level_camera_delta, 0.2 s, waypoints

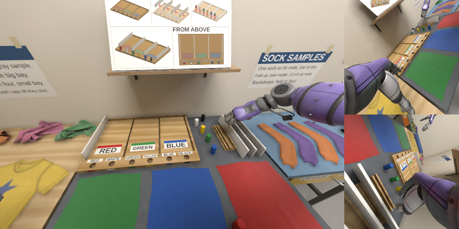R 309 376 451, -7 86 51, -97 6 -25, 22, tips 15 29 124, 21 65 125, 4 65 126, -12 66 122. L -407 291 39, 0 100 0, -38 0 -93, 96, tips 15 12 123, 21 -106 124, 4 -106 125, -13 -107 122. Base. Head -28 36. Camera 493, 0 59 81, 100 0 0

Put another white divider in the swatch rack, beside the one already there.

R499499500500500500500t500500500i499501500r500500500 L499501499500500500500 B495488500 E500500
